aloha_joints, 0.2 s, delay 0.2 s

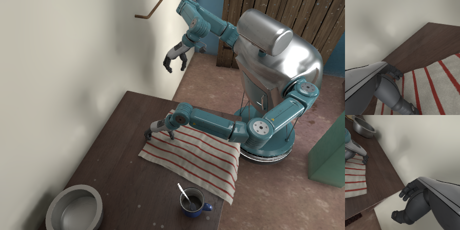R joints 153 35 -91 110 -93 101 -89, 577 -150 174, 1 0 -100, 94 -34 1, 40, tips 15 19 124, 21 74 125, 4 74 125. L joints 118 18 -81 65 78 -63 17, 765 62 15, 0 0 -100, -85 52 0, 88, tips 15 5 124, 21 -98 125, 4 -99 125. Torso joints 23. Camera 925 627 903, -23 -58 -78, -90 43 -5
[2.062, 0.323, -1.422, 1.134, 1.353, -1.100, 0.290, 0.92, 0.015, 0.005, 0.124, 0.021, -0.098, 0.125, 0.004, -0.099, 0.125, 2.672, 0.616, -1.585, 1.927, -1.616, 1.756, -1.558, 0.42, 0.015, 0.019, 0.124, 0.021, 0.074, 0.125, 0.004, 0.074, 0.125, 0.023]

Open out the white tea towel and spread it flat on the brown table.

[2.071, 0.036, -1.403, 0.673, 1.365, -1.074, 0.154, 0.93, 0.015, 0.005, 0.124, 0.021, -0.099, 0.125, 0.004, -0.101, 0.125, 2.671, 0.616, -1.586, 1.924, -1.617, 1.755, -1.560, 0.42, 0.015, 0.019, 0.124, 0.021, 0.074, 0.125, 0.004, 0.074, 0.125, 0.023]
